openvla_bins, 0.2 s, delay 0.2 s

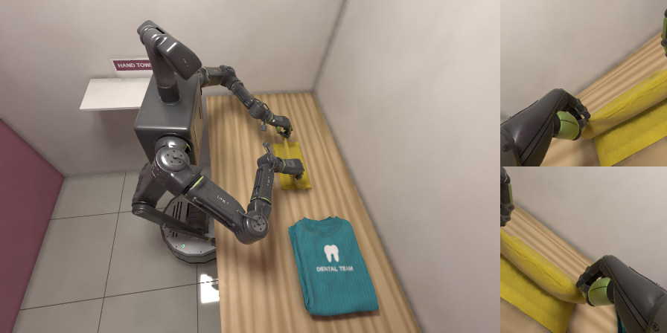R 208 26 1108, 22 45 87, 95 -31 -9, 0, tips 15 50 120, 22 52 124, 3 57 126, -12 49 122, -27 51 110. L 183 -160 1231, 25 58 78, -97 19 17, 0, tips 14 -47 121, 22 -58 126, 2 -55 125, -12 -50 121, -28 -52 109. Base. Camera 1020, 7 -56 -82

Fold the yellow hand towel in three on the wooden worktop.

137 124 123 128 126 129 0 128 128 128 128 128 128 128 128 128 128 128 128 128 128 128 136 124 122 128 126 129 0 128 128 128 128 128 128 128 128 128 128 128 128 128 128 128 128 128 128
